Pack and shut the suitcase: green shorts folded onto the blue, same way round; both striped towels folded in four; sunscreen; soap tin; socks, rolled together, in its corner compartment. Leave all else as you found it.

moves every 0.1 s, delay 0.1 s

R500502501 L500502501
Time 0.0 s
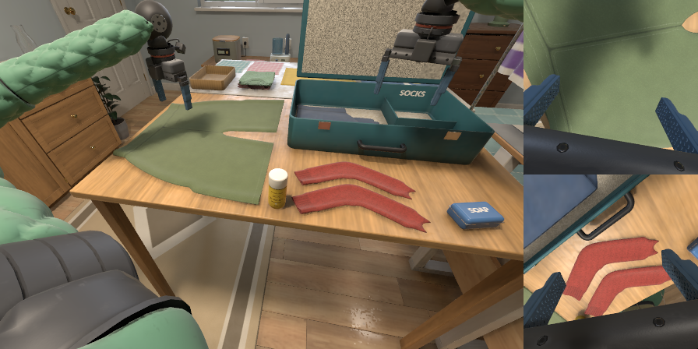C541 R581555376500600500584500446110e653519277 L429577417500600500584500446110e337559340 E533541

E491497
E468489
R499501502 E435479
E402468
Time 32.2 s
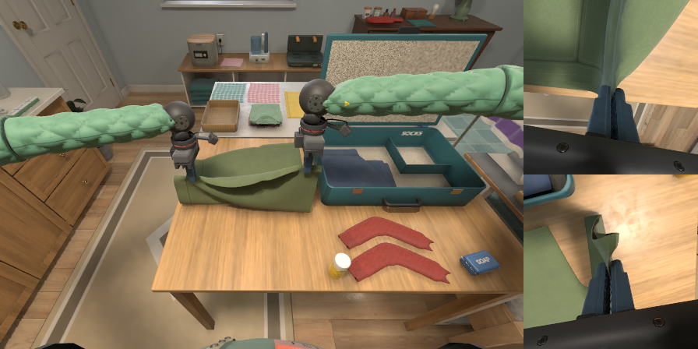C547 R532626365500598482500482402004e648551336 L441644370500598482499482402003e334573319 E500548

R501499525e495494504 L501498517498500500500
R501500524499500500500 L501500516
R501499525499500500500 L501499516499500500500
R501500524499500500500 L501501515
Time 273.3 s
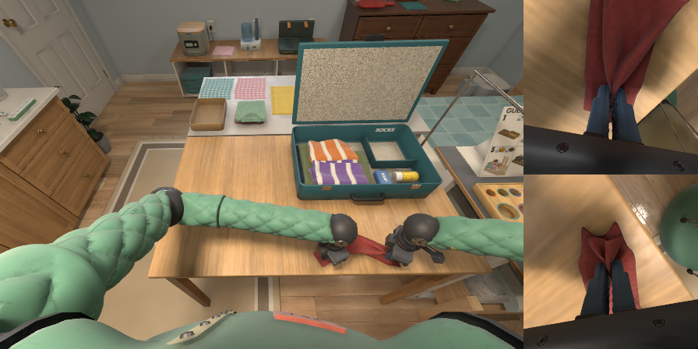C552 R605703311500600500457500410006e683571257 L549704312499600500542501409006e421646328 E500552

hold
R498501500500500500514 L499501501500500499513
Le516499502
hold
hold
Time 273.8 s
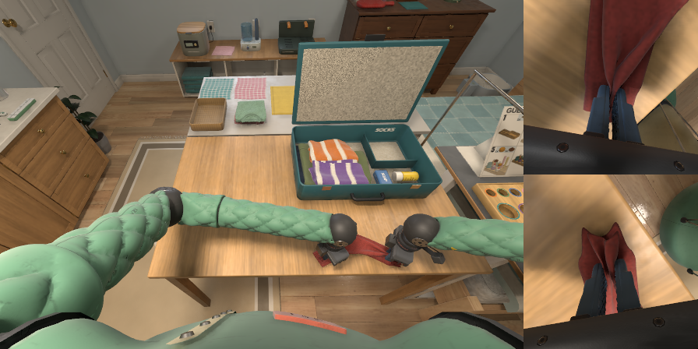C552 R605703311500600500457500410020e683571257 L549704312500600501542501409006e421646328 E500552

hold
hold
R499501501499500500519 L499502501499500500518
hold
L499501501500500500500
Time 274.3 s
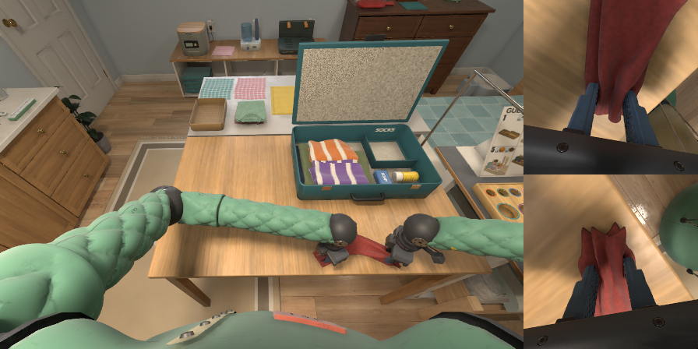C552 R605703311500600500457500410039e683571257 L549704312500600500542500409037e421645329 E500552

hold
R498501501500500500520 L499501500500500500519
hold
hold
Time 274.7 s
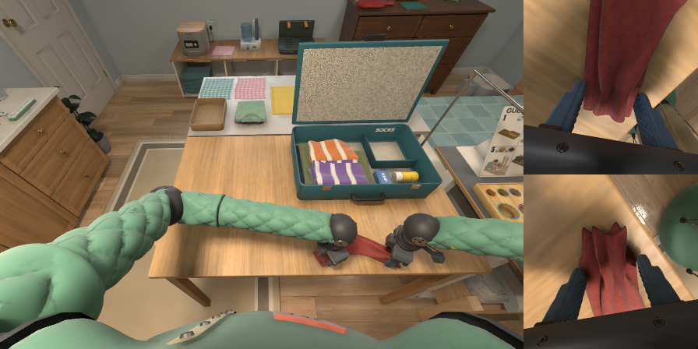C552 R605703311500600500457500410059e683571257 L549703312500600500542500409056e421645329 E500552

hold
R498502501500500500519 L499502501500500500518
hold
R499501501
hold
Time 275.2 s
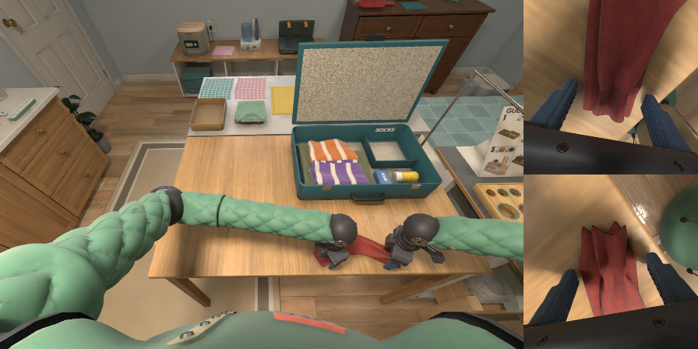C552 R605704311500600500457500410078e683571257 L549704312500600500542500409074e421645329 E500552

hold
hold
R498498500 L498495501
R498495500 L498489501
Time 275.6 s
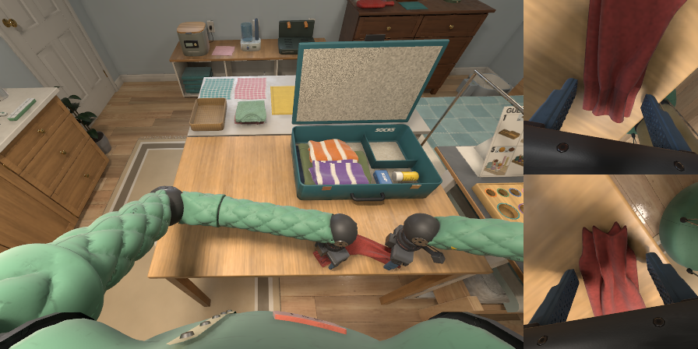C552 R605703311500600500457500410078e683571257 L549703311500600500542500409074e421645329 E500552

R498493501 L499485501
R499492501 L499483501
R499491501501500501500 L499481501
R499490501502500503500 L498480501
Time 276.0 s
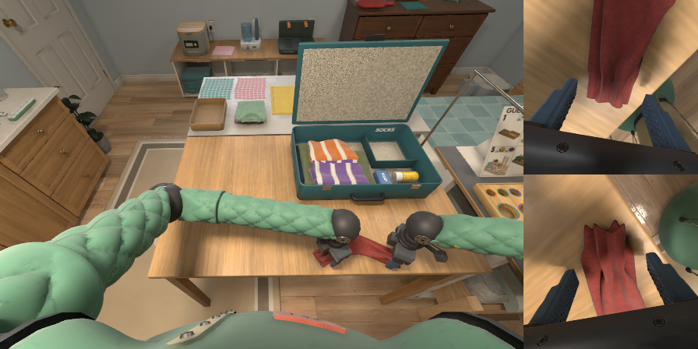C552 R605700311500600500457500410078e684570255 L549696311500600500542500409074e421644330 E500552

R500490500502500506500 L494481502
R501490499503500508500 L490481504
R502490499504500508500 L488483505
R502491498503500507500 L487486504e508492508
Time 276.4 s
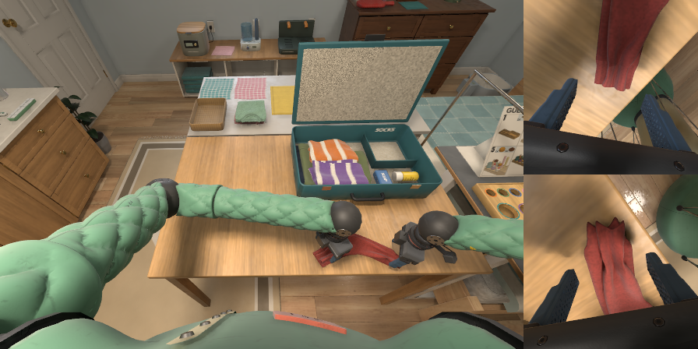C552 R606695311491599505457500410078e685565248 L546687312500600500542501409074e419641332 E500552

R502492499503500506500 L487488505
R501494500502500505500 L489491505
R500498500501500503500 L492495504
R500501501
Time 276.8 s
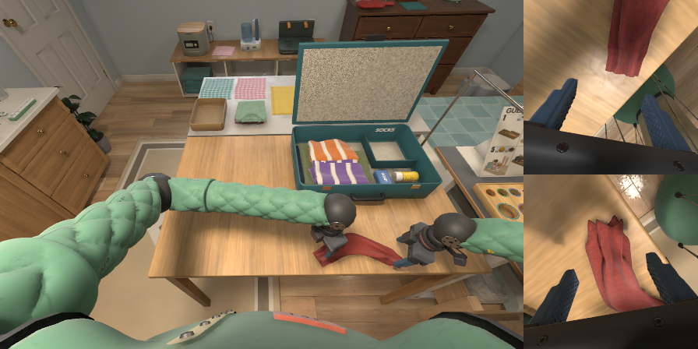C552 R608691311482598509457500410078e687560241 L542681314500600501542501409074e415638335 E500552

hold
hold
L500502501
hold
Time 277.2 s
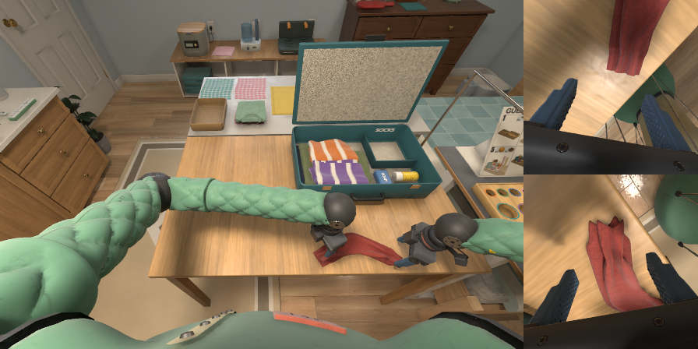C552 R608691311482598509457500410078e687559240 L542681314500600500542500409074e415638335 E500552

hold
L498502500
hold
hold
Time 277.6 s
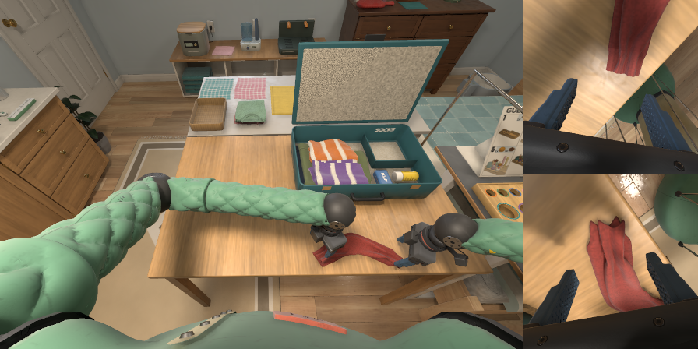C552 R608691310482598509457500410078e687559239 L542681314500600500542500409074e414638335 E500552

hold
R498501499500496499500 L497499501
R499502499500492498496 L495496502500501500500
R500502500500490497500 L493495503
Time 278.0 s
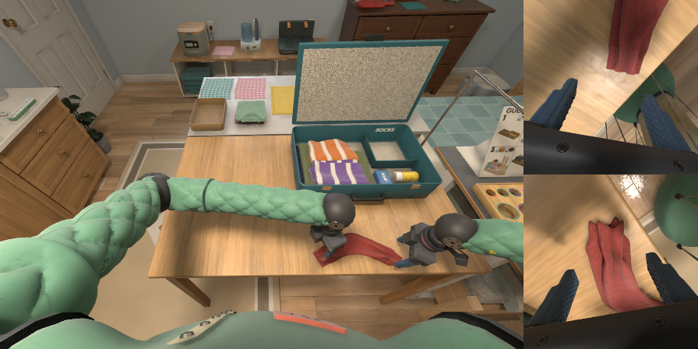C552 R608691310483598509461501408078e687559240 L541680314500600500541501409074e414638335 E500552

R500502500500489497495 L492495503
R500502500500488497497 L491494504500501500500
R501503500500487497495 L490493504
R501503499500487496500 L489493505499501500500
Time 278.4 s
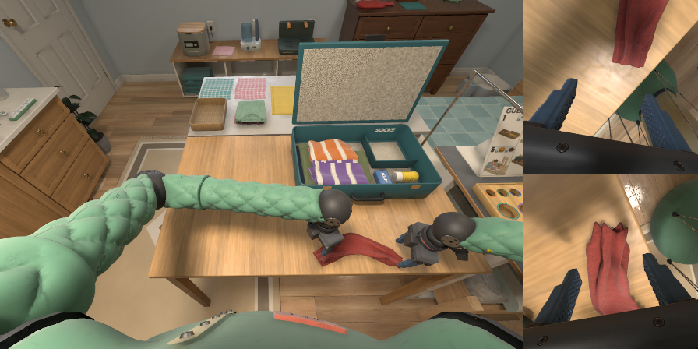C552 R609691310486599506478503403068e687560241 L538677315500600501540501408074e411636336 E500552

R500503499501486496496 L487493506499502500497
R500503499501485496500 L486491506
R500503499500485496497 L485491506500501500500
R500503499500485496500 L484492507500501500500
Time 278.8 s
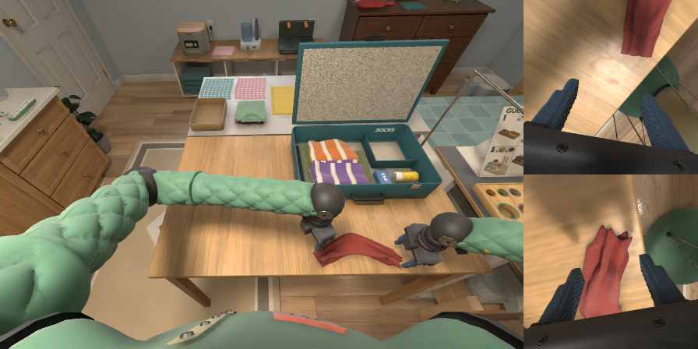C552 R610692309490599505500505400061e687561242 L533673317500600500538500408071e406633337 E500552

R500503500501485495496 L483492508500502500500
R500504500501484495500 L482491509
R499504500500484496500 L482491509500501500500
R500504500500484497500 L482491510500502500500
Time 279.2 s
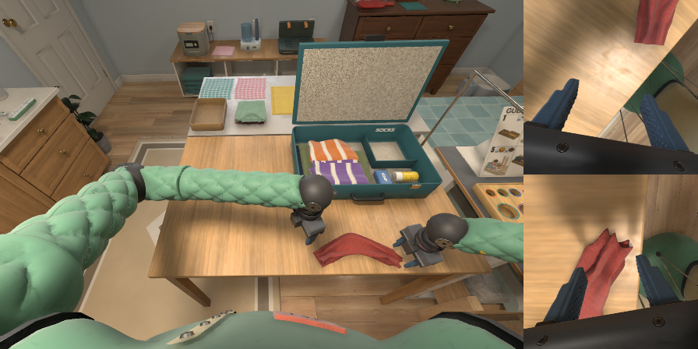C552 R611693309496600505524506403057e687562244 L526668320500600500536500407071e399630338 E500552

R500504500500483497496 L480491510
R500504501500483498500 L478490512499502500500
R499503501500483499500 L476489514
R499503501500484500500 L476488515500502500500
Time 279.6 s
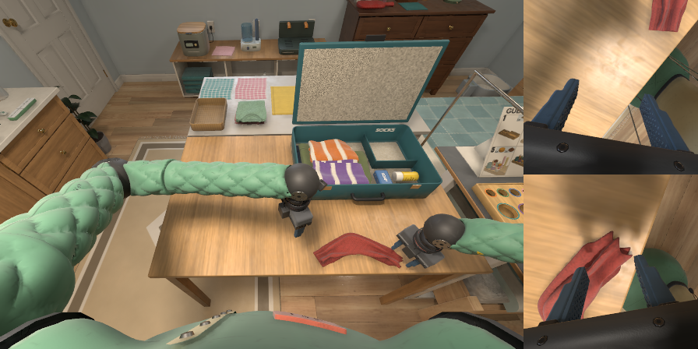C552 R611694309498600504548505412053e687563245 L517663324500600500533500406071e391625338 E500552

R499504501500484500500 L474488516500502500500
R499504500500484500500 L474489516500502500500
R499504500499484500497 L474490516500502500500
R500505501499485500500 L474492517500502500500
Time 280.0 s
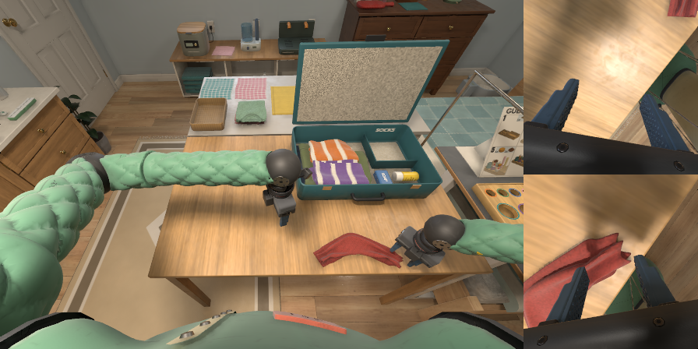C552 R612695308497600504568505427053e687563245 L507657330500600500530500405071e380619337 E500552

R499506501500486500500 L475494516e493485505
R499507501500486500500 L476495515500502501500e494488504
R499507501500487500500 L478497513e496493502
R500509501500489501500e500497500 L480500512499501500500e497494502
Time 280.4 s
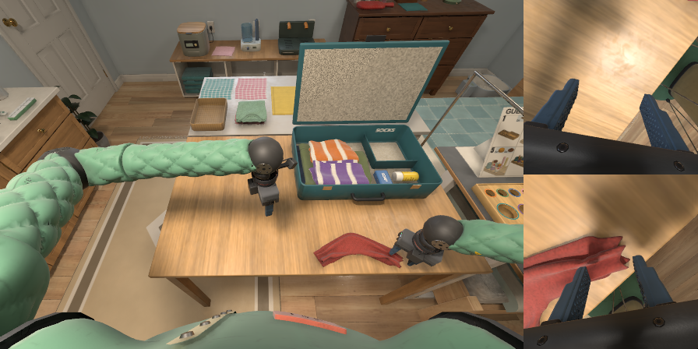C552 R612698309496600503582505444050e687564246 L497654337500600501528501404071e369613336 E500552

R500512500500491501500 L482501511
R500518501500493501500 L484501510
R500521500500495501500 L486502508
R499514500 L491502505
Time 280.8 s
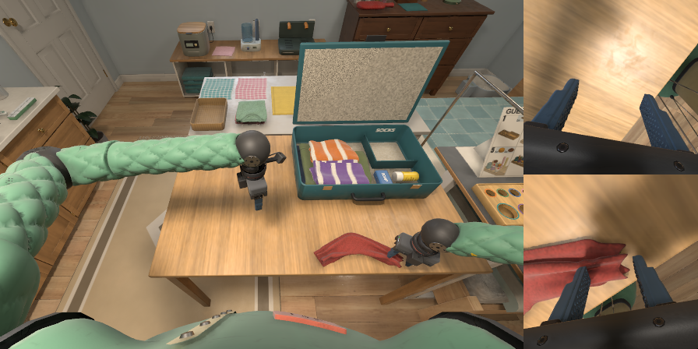C552 R613703309495600503589506454050e687565250 L490653341500600500527500404071e362609333 E500552

R499506501500499500497
hold
hold
hold
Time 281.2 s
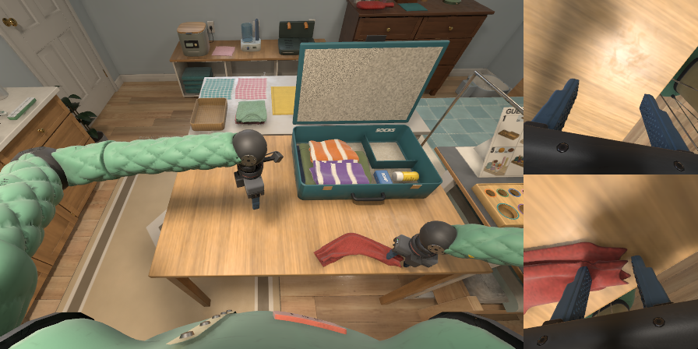C552 R613705309494600503589507456047e687566251 L488653342500600500527500404071e360609332 E500552

hold
R498502501500501499493
R497502501
R497503501499500499494
R497502502
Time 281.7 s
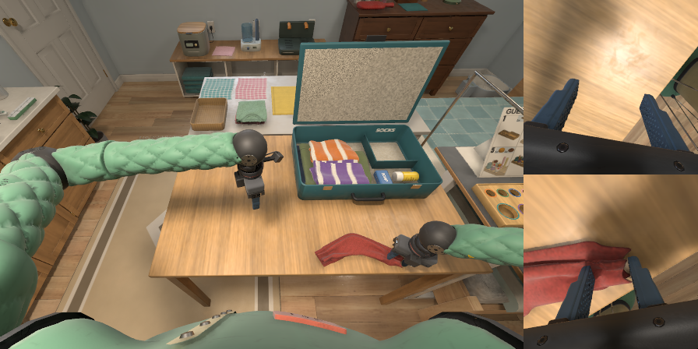C552 R613705309494600504589507455040e687566251 L489653342500600500527500404071e360609332 E500552

R497503502499500499494
R496503502
R497503501500500499494
R496503502
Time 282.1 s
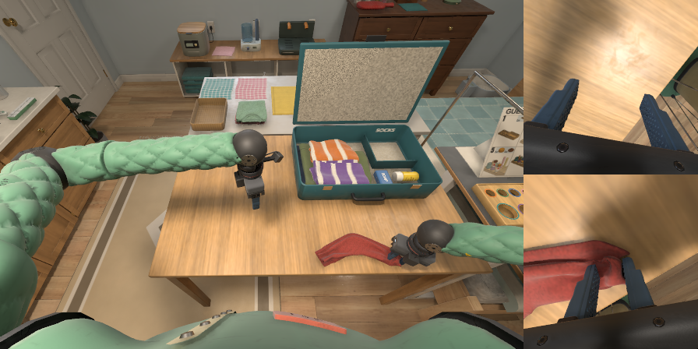C552 R612705310494600503589506456028e687567252 L489653342500600500527500404071e360609332 E500552

R497503502499500499494
R496503502
R497503502500501499494
R496503502
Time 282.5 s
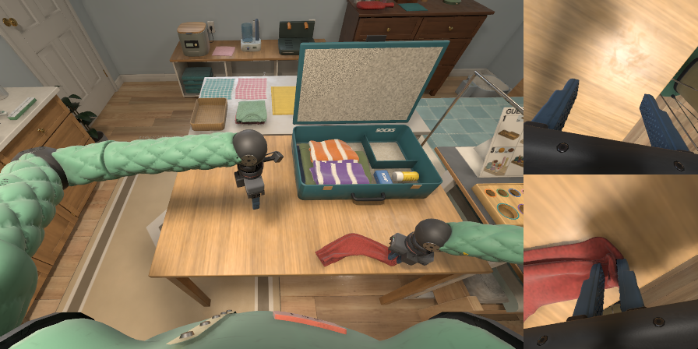C552 R611705310495600502590506456016e687568253 L489653342500600500527500404071e361609332 E500552

R496503502500500499496
R496504502
R497504502499500500497
R497503502
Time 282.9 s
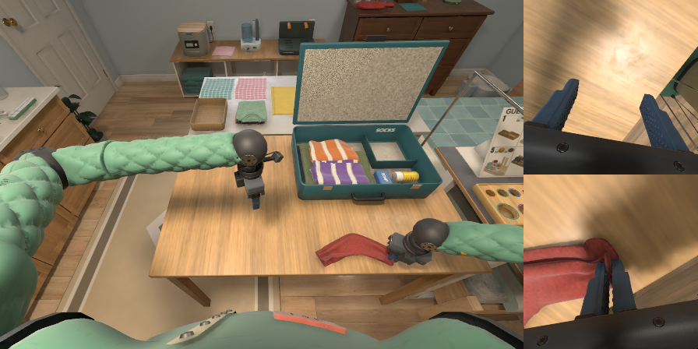C552 R609705311496600503589505456006e686568255 L489653342500600500527500404071e361609332 E500552

hold
hold
R498504501
R498504501500500499504
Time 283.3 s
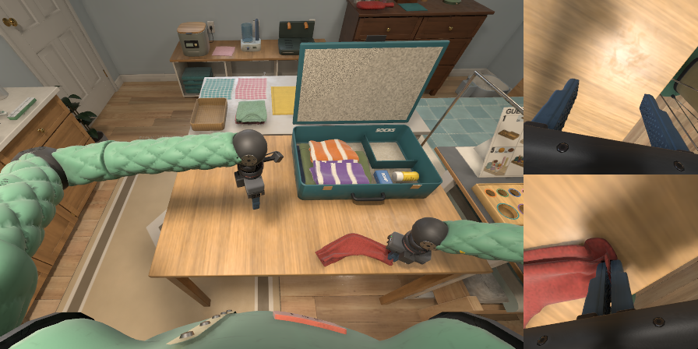C552 R609705311495600502589505456004e686568255 L489653342500600500527500404071e360609332 E500552

hold
hold
R498500501499500498500
R498496501498500496500
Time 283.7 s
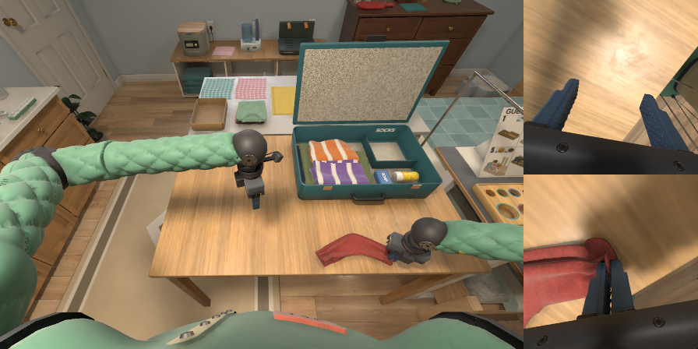C552 R609705311496600502590504456004e686569255 L489653342500600500527500404071e360609332 E500552

R497493502497500494500
R497491502496501493500
R496491502496501493500
R495492502496500492500
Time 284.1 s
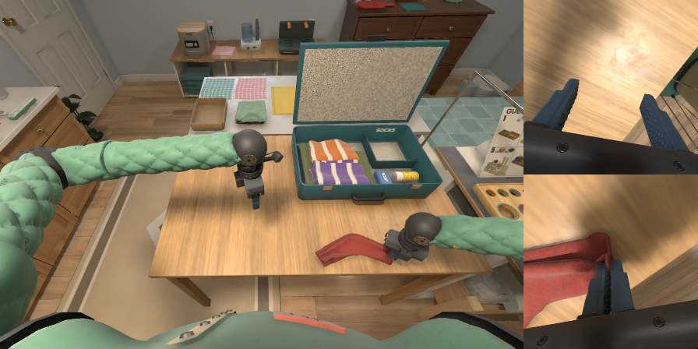C552 R608701311505600498589494455004e685570258 L488653342500600500527500404071e360608332 E500552

R494493502496500491500
R494494503495500491500
R492495504495500491500
R491497505495500492500
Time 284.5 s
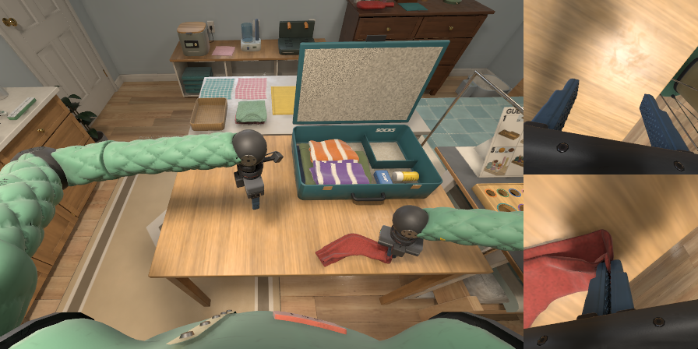C552 R606698312518598491588480456004e683573265 L488653341500600500527500404071e360608332 E500552

R492498505496500492500
R493498505497500493500
R495499503498500496500
hold
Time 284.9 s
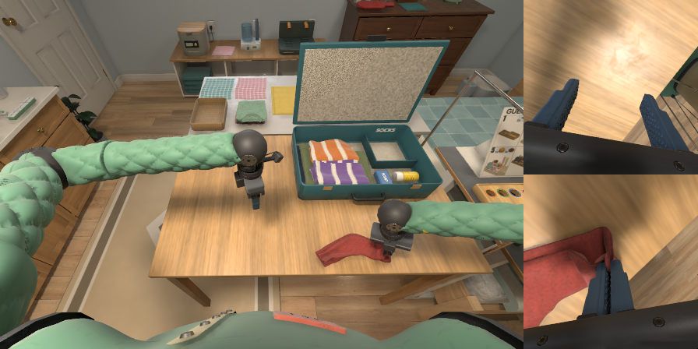C552 R603696313528595486585469457004e680577274 L489653341500600500527500404071e360608332 E500552

hold
hold
hold
R496501502498500497500
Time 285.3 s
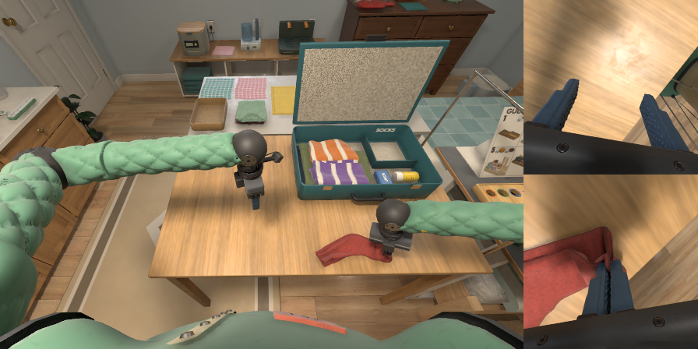C552 R603696313528595486585469457003e679577274 L488653341500600500527500404071e360608331 E500552

R493502504497500494500
R491502506496500492500
R492502506495500491500
R491502505495500490500e489508522
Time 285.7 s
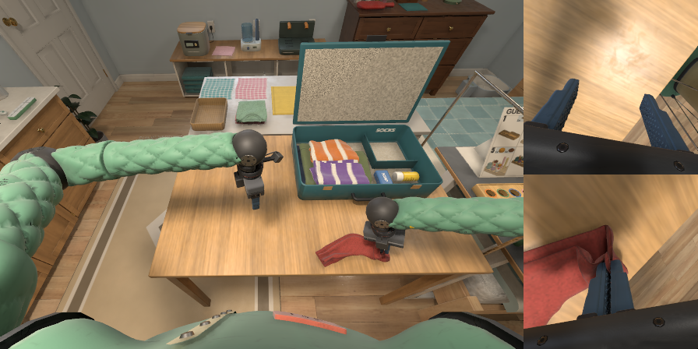C552 R601697315536591482582460459003e677581281 L489653341500600500527500404071e360608332 E500552

R490502505495500490500
R491503505495500490500
R491505505495500490500
R491507504495500491500
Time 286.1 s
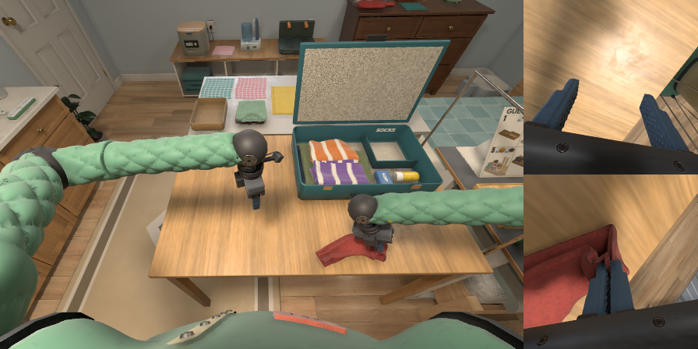C552 R597697316549584475575445463003e669586294 L489653341500600500527500404071e361608331 E500552

R491508504496500492500
R491508504496500493500
R493508503497500494500
R496505502
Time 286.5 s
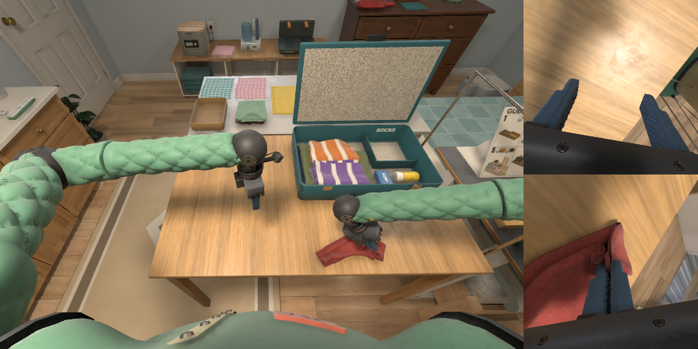C552 R594700317559576471568435466003e661592303 L488653341500600500527500404071e360608331 E500552

R498502501
R499501501500500499500
hold
hold
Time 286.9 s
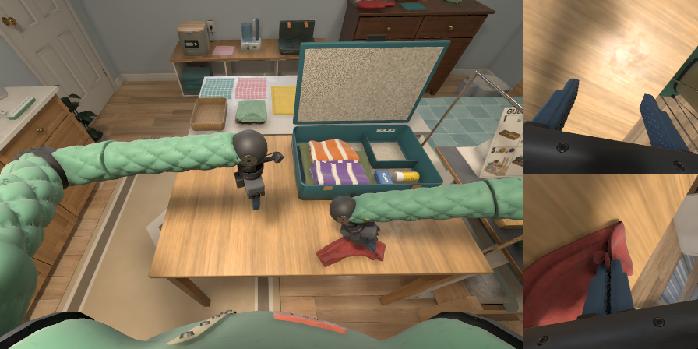C552 R594701318560574470566433467003e660594305 L489653341500600500527500404071e361608331 E500552

hold
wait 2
R500501502
hold
R499501501
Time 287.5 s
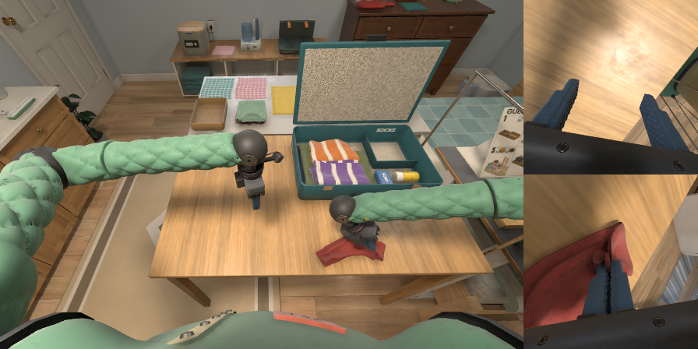C552 R594701318560574470566433467003e659594305 L489653341500600500527500404071e361608331 E500552

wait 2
R496501502
R493501503499500499500
R492502504
R493502505
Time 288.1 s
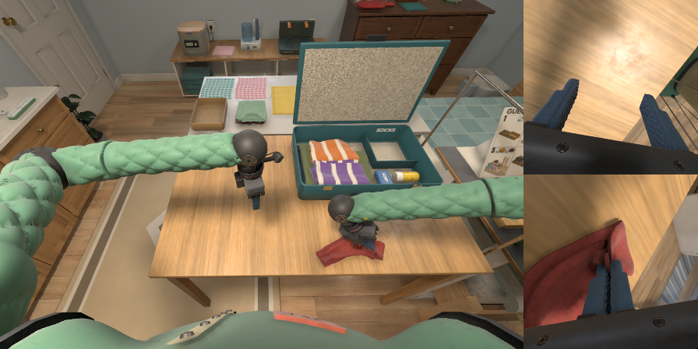C552 R592701318561573470566432467003e658594307 L489653341500600500527500404071e361608331 E500552

hold
hold
hold
R498501501500500499512
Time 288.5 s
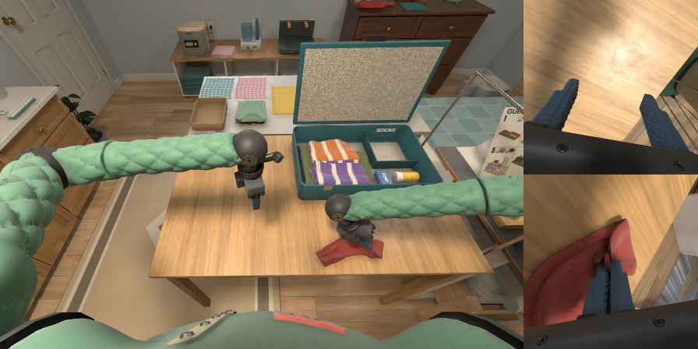C552 R591701319561573470565432467003e657595308 L489653341500600500527500404071e361608331 E500552

R498501501
hold
hold
hold
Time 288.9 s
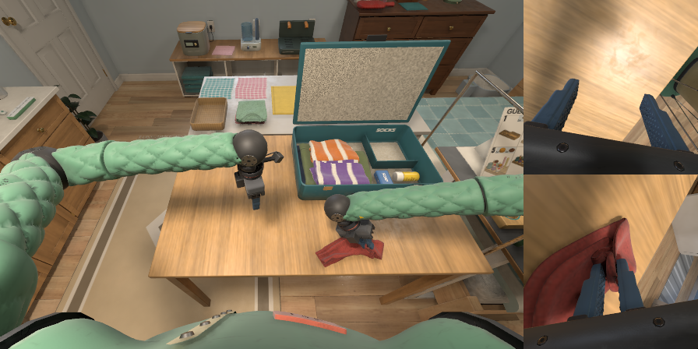C552 R591701319562573470565431467015e657595308 L489653341500600500527500404071e361608331 E500552

hold
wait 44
R497499502500500501503
R494497503
R490496505501500502505
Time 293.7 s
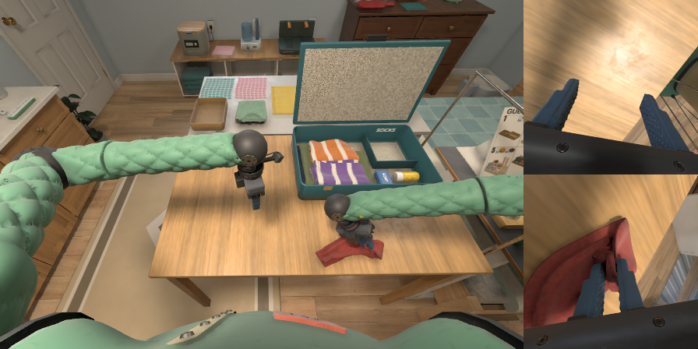C552 R590701320561573470565432467015e657595308 L489653341500600500527500404071e361608331 E500552

R487497507502500504500
R487497507502500505508
R491496505503500507500
R495493503504500508513
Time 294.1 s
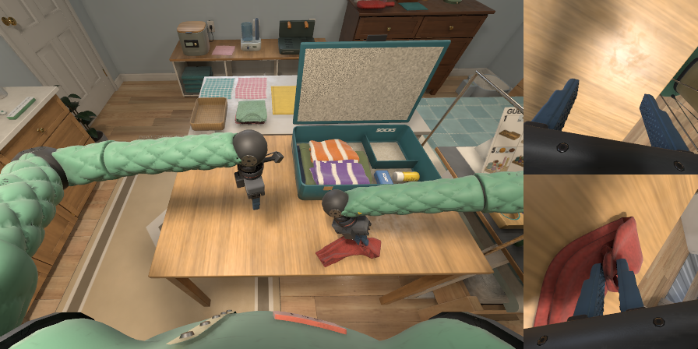C552 R585699322556578472570437465019e656595309 L489653341500600500527500404071e361608331 E500552

R497489501505500510500
R499486501506500512505
R500485500506500512500
R500487500506500512505
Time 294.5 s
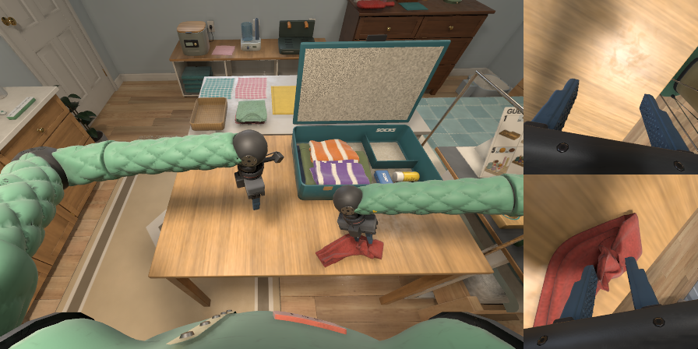C552 R585693322543588479579452461033e664589302 L489653341500600500527500404071e361608331 E500552

R500489501505499512500
R502492499505498511504
R506494497505498511500
R510495495505498511504
